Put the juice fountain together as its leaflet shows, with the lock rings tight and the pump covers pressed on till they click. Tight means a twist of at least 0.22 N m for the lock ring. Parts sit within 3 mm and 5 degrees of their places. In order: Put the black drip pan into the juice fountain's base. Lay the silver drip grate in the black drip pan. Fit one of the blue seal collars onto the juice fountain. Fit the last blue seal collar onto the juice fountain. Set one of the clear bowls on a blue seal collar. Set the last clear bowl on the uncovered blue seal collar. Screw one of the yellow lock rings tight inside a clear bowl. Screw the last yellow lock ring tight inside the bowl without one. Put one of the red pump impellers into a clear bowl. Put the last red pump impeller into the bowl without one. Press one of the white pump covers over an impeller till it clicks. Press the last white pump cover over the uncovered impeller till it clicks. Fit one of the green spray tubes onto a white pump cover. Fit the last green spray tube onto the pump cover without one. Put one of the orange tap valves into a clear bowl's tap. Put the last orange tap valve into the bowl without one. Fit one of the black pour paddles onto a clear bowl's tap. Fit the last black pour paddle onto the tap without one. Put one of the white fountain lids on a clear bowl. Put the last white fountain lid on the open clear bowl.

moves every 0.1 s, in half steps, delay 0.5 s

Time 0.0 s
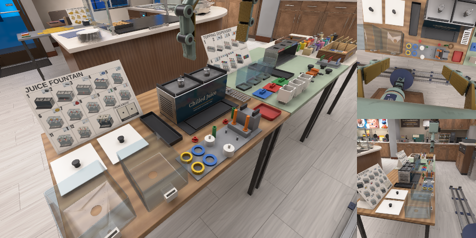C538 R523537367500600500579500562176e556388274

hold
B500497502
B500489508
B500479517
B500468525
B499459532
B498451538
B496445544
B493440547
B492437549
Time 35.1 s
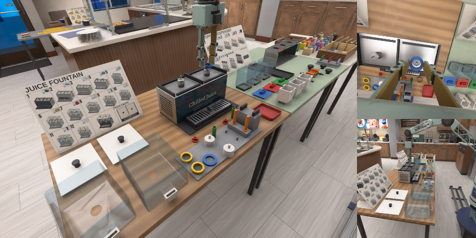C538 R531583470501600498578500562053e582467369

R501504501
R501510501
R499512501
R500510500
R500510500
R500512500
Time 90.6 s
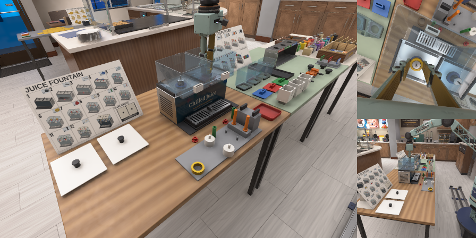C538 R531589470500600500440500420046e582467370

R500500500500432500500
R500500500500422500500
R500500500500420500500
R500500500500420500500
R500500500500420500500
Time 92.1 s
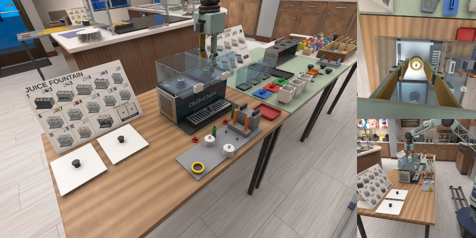C538 R531589470499600500560500420057e582467370

R500500500500420500500
R500500500500422500500
R500500500500420500500
R500500500500420500500
R500500500500420500500
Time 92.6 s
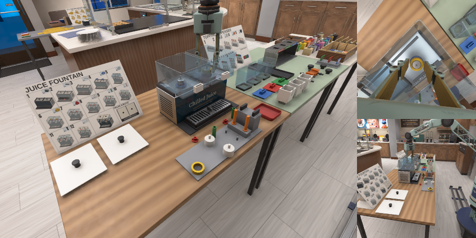C538 R531589470500600500599500485057e581468370

R500500500500420500500
R500500500500422500500
R500500500500422500500
R500500500500420500500
R500500500500420500500
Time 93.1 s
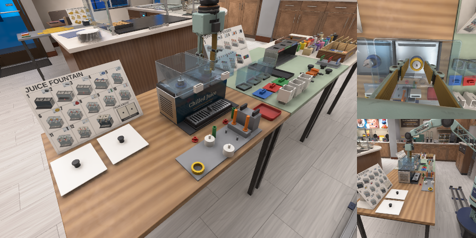C538 R531589470500600500581500559057e581468370

R500500500500420500500
R500500500500422500500
R500500500500422500500
R500500500500420500500
R500500500500420500500
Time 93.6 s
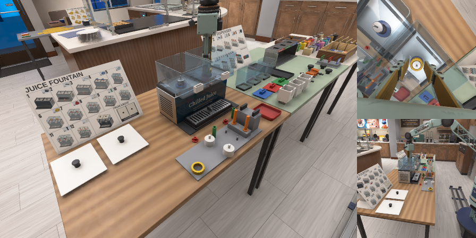C538 R531589470500600500524500597057e581468370

R500500500500422500500
R500500500500422500500
R500500500500420500500
R500498500500420500500
R500500500500422500500
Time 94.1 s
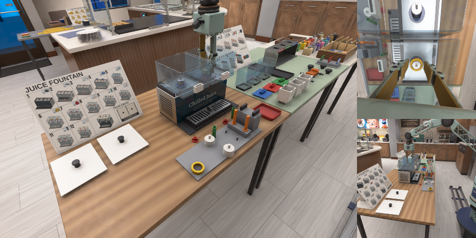C538 R531589470500600500442500582057e581468370

R500500500500422500500
R500500500500436500500
R500500500500468500500
hold
hold
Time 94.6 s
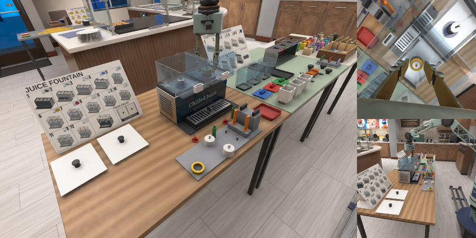C538 R531589470500600500403500526057e581468370

R500500500500502500478
hold
hold
hold
hold
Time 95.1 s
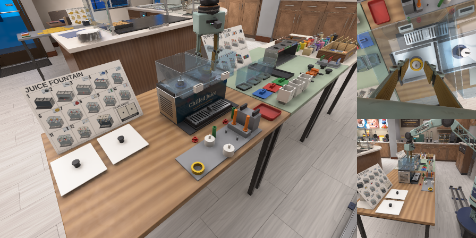C538 R531589470500600500404500473057e581468370

hold
R499500499500534500500
R499500499500568500500
R500500500500580500500
R500500500500580500500
R499500499501580501500
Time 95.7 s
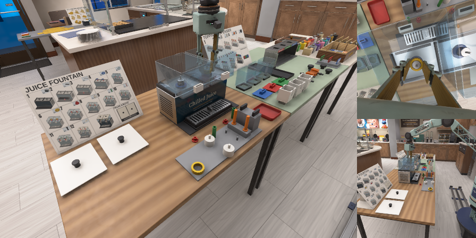C538 R531589470500600500403500474045e581468370

R499500499501580501500
R499500499500578500500
R500500500499578501500
R500500500500580500500
R499500499500580500500
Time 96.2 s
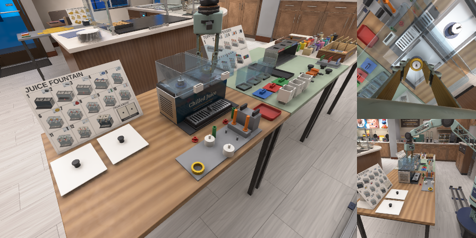C538 R531589470500600500405500530045e581468370

R499500499500580500500
R499500499501580501500
R500500500500580500500
R500500500500578500500
R499500499500578500500
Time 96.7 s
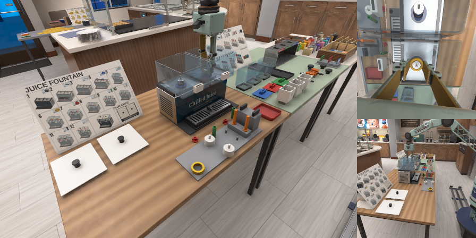C538 R531589470501600500453500588045e581468370

R499500499501580501500
R499500499500580500500
R499500499500580500500
R499500499500580500500
R499500499500580500500
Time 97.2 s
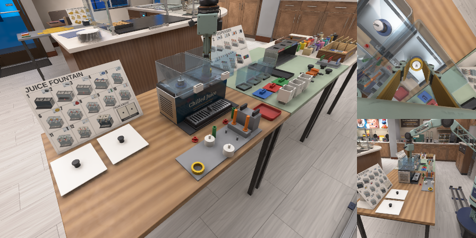C538 R531590470501600500528500596045e581468370

R499500499500580500500
R499500499500580500500
R499500499500580500500
R499500499499580501500
R499500499499578501500
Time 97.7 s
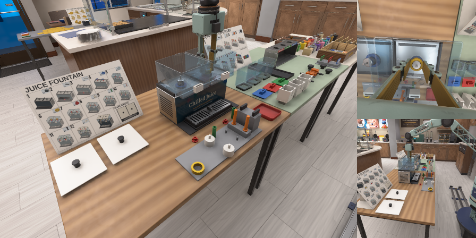C538 R531590470500600500588500548045e581468370

R499500499499578501500
R499500499500580500500
R499500499500580500500
R499500499499580501500
R499500499499580501500
